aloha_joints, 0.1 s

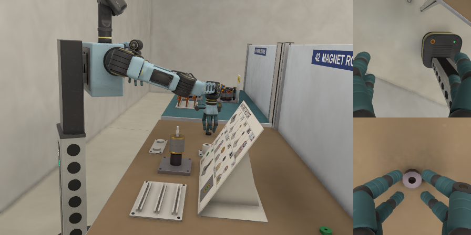R joints 71 11 -78 51 70 -84 -40, 584 -93 883, 0 0 -100, 20 98 0, 26, tips 18 -21 131, 19 21 131, -19 21 131, -19 -20 131. L joints 93 99 -78 136 -80 101 -52, 310 351 1076, 0 0 -100, 0 -100 0, 112, tips 19 66 131, 19 -66 131, -19 -66 131, -19 66 131. Torso joints 742. Base. Camera -249 -1453 1314, 41 88 -23, 91 -41 5
[1.631, 1.725, -1.367, 2.373, -1.389, 1.759, -0.907, 1.00, 0.019, 0.066, 0.131, 0.019, -0.066, 0.131, -0.019, -0.066, 0.131, -0.019, 0.066, 0.131, 1.233, 0.193, -1.359, 0.887, 1.223, -1.470, -0.693, 0.23, 0.018, -0.021, 0.131, 0.019, 0.021, 0.131, -0.019, 0.021, 0.131, -0.019, -0.020, 0.131, 0.742, 0.000, 0.000, 0.000]

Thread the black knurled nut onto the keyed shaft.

[1.631, 1.725, -1.367, 2.373, -1.389, 1.759, -0.907, 1.00, 0.019, 0.066, 0.131, 0.019, -0.066, 0.131, -0.019, -0.066, 0.131, -0.019, 0.066, 0.131, 1.220, 0.197, -1.359, 0.888, 1.217, -1.453, -0.688, 0.23, 0.018, -0.021, 0.132, 0.019, 0.021, 0.131, -0.019, 0.021, 0.131, -0.019, -0.021, 0.131, 0.742, 0.000, 0.000, 0.000]
